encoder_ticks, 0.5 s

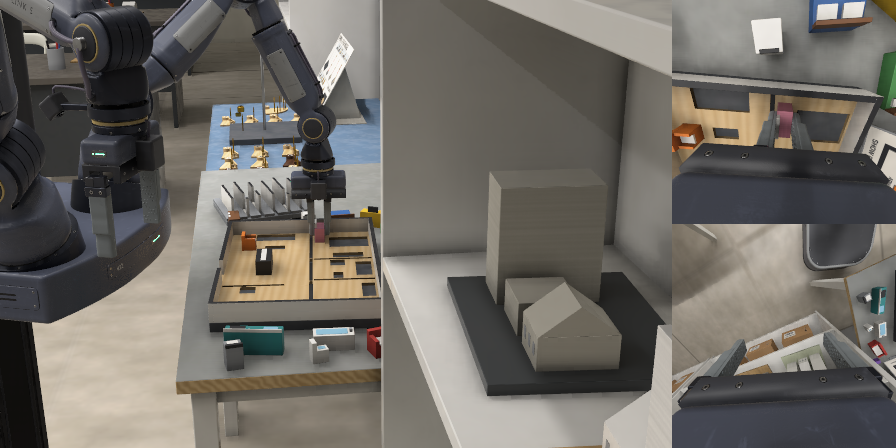R joints -4 9 -31 91 -14 72 -23, 386 -430 338, 0 0 -100, 0 100 0, 110. L joints 31 39 -3 107 -35 27 -77, 386 399 49, 0 0 -100, 96 27 0, 19. Torso joints 590. Base. Camera 888 -1392 709, -24 91 -33, 97 25 -2
1999,2147,1690,3088,1888,2873,1783,110,2395,2491,2016,3269,1652,2356,1173,19,590,0,0,2048

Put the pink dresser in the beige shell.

1999,2147,1690,3089,1888,2873,1783,110,2396,2490,2016,3269,1653,2356,1173,30,590,0,0,2048
